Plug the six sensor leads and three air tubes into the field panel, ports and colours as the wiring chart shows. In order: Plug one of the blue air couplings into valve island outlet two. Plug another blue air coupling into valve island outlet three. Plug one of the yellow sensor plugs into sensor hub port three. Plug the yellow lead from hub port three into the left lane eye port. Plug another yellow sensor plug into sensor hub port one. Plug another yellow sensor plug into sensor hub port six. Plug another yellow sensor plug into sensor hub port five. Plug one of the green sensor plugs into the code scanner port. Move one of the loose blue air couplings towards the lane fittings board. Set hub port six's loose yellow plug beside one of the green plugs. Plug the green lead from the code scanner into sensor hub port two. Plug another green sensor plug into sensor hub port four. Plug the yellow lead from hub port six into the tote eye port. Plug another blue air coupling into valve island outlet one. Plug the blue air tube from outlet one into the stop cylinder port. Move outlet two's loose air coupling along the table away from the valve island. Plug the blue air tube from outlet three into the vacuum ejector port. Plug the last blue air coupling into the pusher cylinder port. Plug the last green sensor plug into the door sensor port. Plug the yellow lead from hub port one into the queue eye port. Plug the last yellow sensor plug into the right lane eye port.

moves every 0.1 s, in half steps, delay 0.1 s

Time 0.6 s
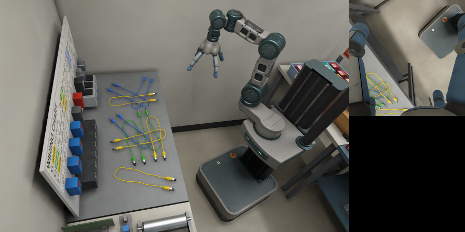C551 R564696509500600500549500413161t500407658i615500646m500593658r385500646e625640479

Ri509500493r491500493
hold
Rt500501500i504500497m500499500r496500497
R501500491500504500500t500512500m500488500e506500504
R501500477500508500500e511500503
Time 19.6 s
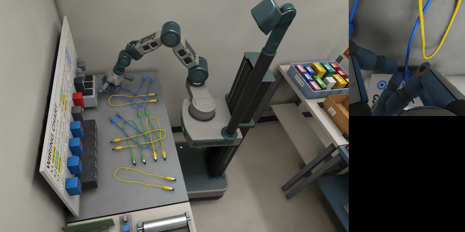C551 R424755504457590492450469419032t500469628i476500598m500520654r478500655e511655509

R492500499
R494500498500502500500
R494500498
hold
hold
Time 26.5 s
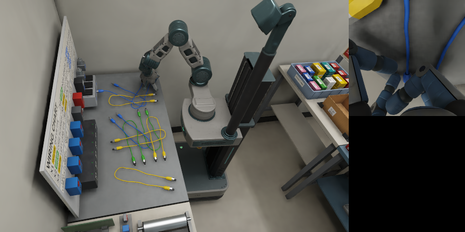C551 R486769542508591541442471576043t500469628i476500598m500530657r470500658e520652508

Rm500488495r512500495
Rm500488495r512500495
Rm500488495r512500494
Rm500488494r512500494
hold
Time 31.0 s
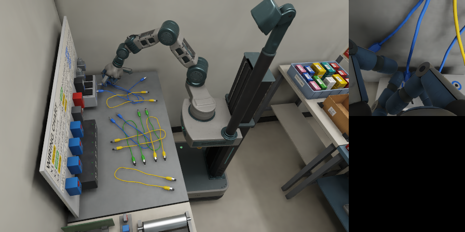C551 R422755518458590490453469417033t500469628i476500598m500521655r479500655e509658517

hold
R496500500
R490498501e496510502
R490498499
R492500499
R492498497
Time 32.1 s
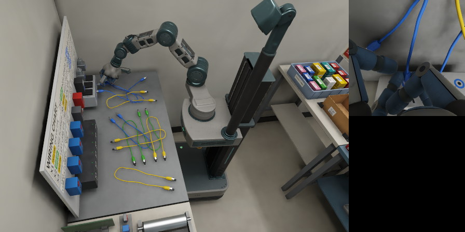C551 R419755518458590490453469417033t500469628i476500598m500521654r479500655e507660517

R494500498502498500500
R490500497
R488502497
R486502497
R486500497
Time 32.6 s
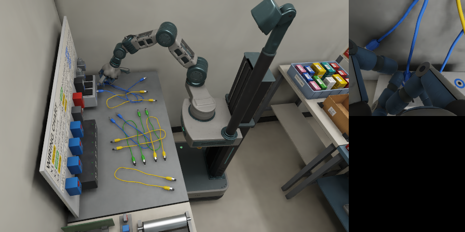C551 R418755518458590491454470416033t500469628i476500598m500521654r480500654e506660516

R484500495
R480500495
R479500493
R484500495
hold
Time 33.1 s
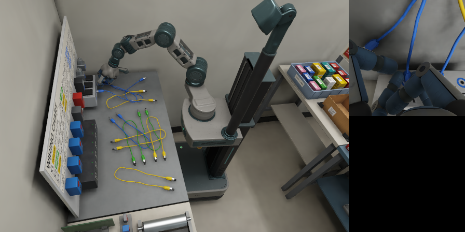C551 R416756518459591491454470416033t500469628i476500598m500521654r480500654e504661516

R492500499
R500500500
hold
R498500498
hold
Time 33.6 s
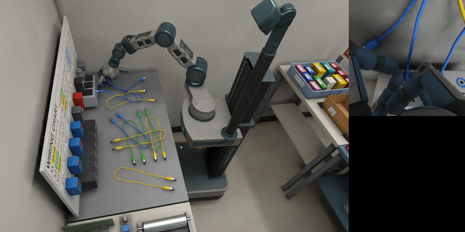C551 R416756518458590491454470416033t500469628i476500598m500521654r480500654e505661516

hold
Rm500505499r495500499
hold
Rm500505499r495500499
Rm500505499r495500499
Rm500507500r495500499
Rm500505502r494500502
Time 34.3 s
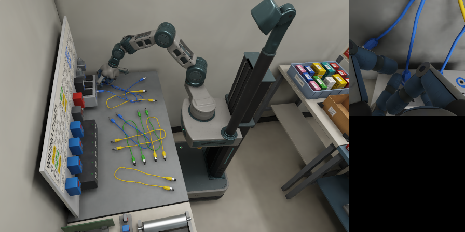C551 R416755517458590491454470416039t500469628i476500598m500527653r474500653e505661516

Rm500501502r498500502
Rm500498502r501500502
Rm500498502r502500502
Rr501500502
Rm500501502r499500502
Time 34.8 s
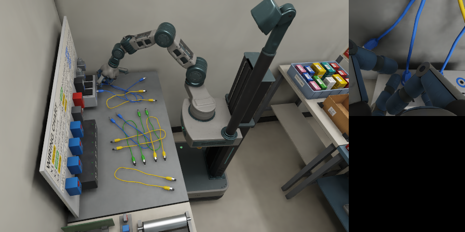C551 R416756517458590491454470416042t500469628i476500598m500529656r471500656e505661516

hold
R502498500500502498500r499500501
R516490503496512494500
R528482504491524491500
R538480501487538485500
R538480497483550481500
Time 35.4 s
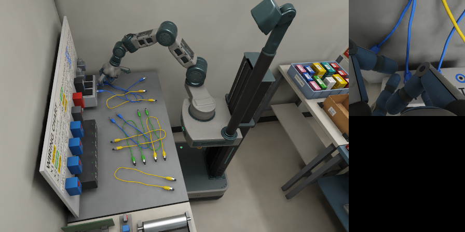C551 R420753518462592492442469424043t500469628i476500598m500531657r470500657e507659516

R536486493480560477500
R536488493482568475500
R535494492484572473500
R533496490486574475500
R533500492490574475500e491500489
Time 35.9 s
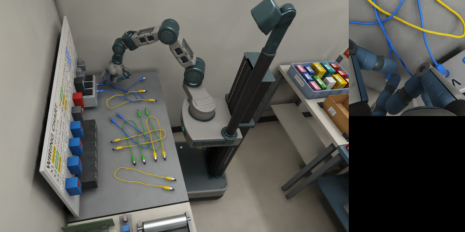C551 R431750516478597495405477477043t500469628i476500598m500531657r470500657e509654513

R532500492492574474500e491502491
R530500494494574476500
R528502496498574478500
R528504496500576478500
R528504498502576478500
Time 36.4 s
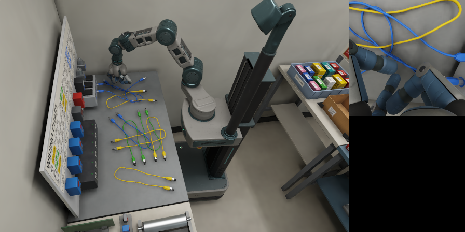C551 R439750515497600498411498546043t500469628i476500598m500531657r470500657e506653510

R528504500507576479500
R528506500511574479500
R528508502513574479500
R528508504515574481500e479512493
R530508506519574481500
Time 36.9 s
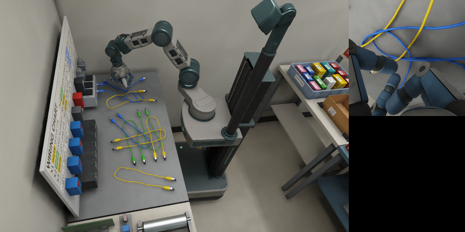C551 R448752515516599501464505593043t500469628i476500598m500531657r470500657e501654507

R533508508523574482500
R531510508525572482500
R533510508525570482500
R535510510525562484500
R535508510525554488500
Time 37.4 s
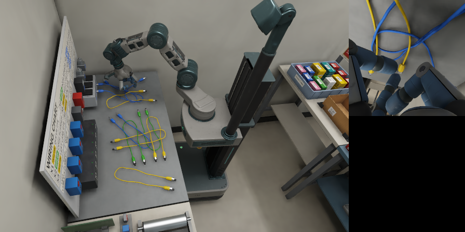C551 R458754518536593505534482592043t500469628i476500598m500531657r470500657e495656504

R526504506521540490500
R516502503516526493500
R506502502508514495500
R502502500
hold
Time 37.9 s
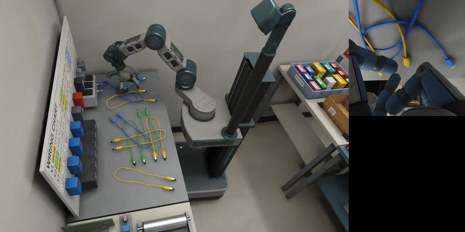C551 R462755519542590507553470579043t500469628i476500598m500531657r470500657e493657503

hold
R508516499498492504500
R518534499499488508500
R522544498499488510500e521500511
R518544497497488508500
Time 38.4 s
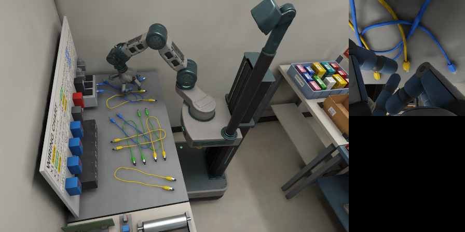C551 R465760519539592509549472582043t500469628i476500598m500531657r470500657e495656504

R512536499
R506524502
R502514500500500502500
R502506500
R500502500
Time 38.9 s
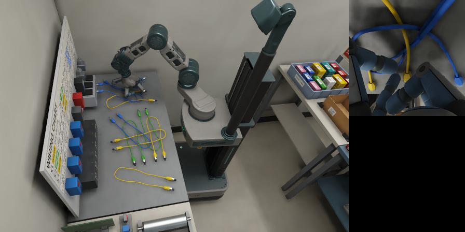C551 R467767519536593509546474585043t500469628i476500598m500531657r470500657e496658505

hold
hold
Rm500495501r505500501
R500500500m500493499r509500498
Rm500488495r512500495
Rm500488495r512500495
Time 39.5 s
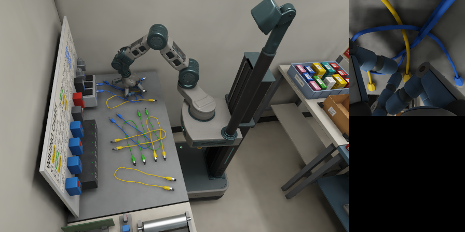C551 R467768519535593509546474585038t500469628i476500598m500526657r476500657e496658505

Rm500488495r512500494
Rm500488494r512500494
hold
hold
hold
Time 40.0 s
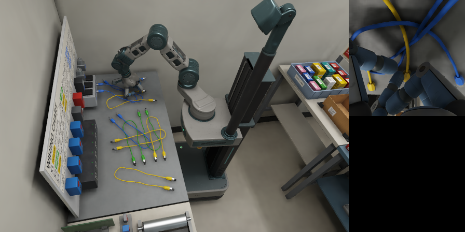C551 R467768519535593509546474585033t500469628i476500598m500520655r480500654e496658505

hold
Rm500505499r495500499
hold
Rm500505499r495500499
Rm500505499r495500499
Rm500507502r492500502
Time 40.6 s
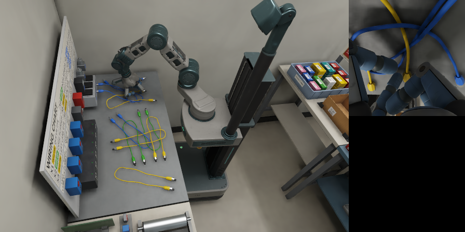C551 R467768519535593509546474585038t500469628i476500598m500526654r475500653e496658505

Rm500504503r495500503
Rm500501502r499500502
Rm500500502r500500502
Rr500500502
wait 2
R500502500
R502504500
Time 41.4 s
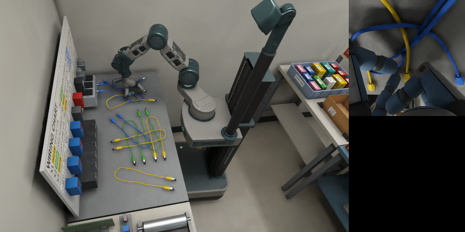C551 R467768519535593509546474585043t500469628i476500598m500530657r470500657e496658505

hold
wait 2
Rm500495501r505500501
Rm500488495r512500495
Rm500488495r512500495
Rm500488495r512500495
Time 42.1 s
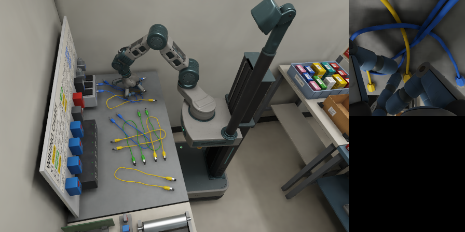C551 R467768519535593509546474585036t500469628i476500598m500523655r477500656e496658505

Rm500488494r512500494
hold
hold
hold
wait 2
R506478498498496500500
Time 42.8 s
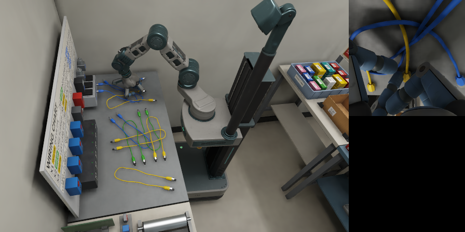C551 R467768519535593509546474585034t500469628i476500598m500521654r479500654e496658505

R512456493496494502500
R515444489494488502500
R515442485492482503500
R514442477490474503500
R516444473488470503500
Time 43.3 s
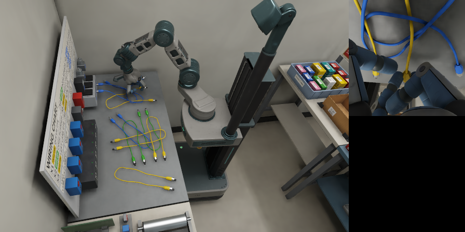C551 R470757516532594508539479590034t500469628i476500598m500521654r479500654e505651505

R516446469486468505500
R516446465484466505500
R515448463486464505500
R515450461488464505500
R515452459488466505500
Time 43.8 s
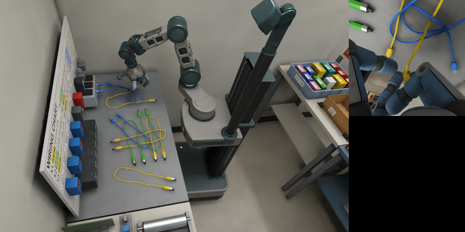C551 R474741506524597506506492600034t500469628i476500598m500521654r479500654e523643502

R517452459488466505500
R517454457488464505500
R517456455488464505500
R517458455488464505500
R517462453490464507500
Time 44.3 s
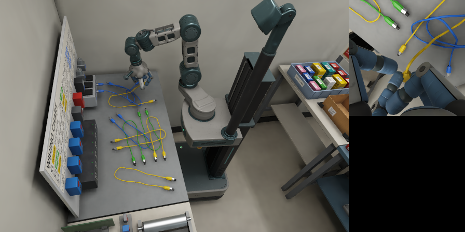C551 R479729494517598503473502596034t500469628i476500598m500521654r479500654e536640502

R517464451490464507500
R516464449490464507500
R516468449490464507500
R516470449492464507500
R516472447493464509500
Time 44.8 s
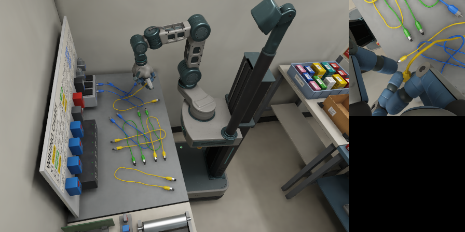C551 R483720482510599500444506583034t500469628i476500598m500521654r479500654e543640503

R516474447493464509500
R516476447495464508500
R516478445495464508500
R516480445497464508500
R516482447497464508500
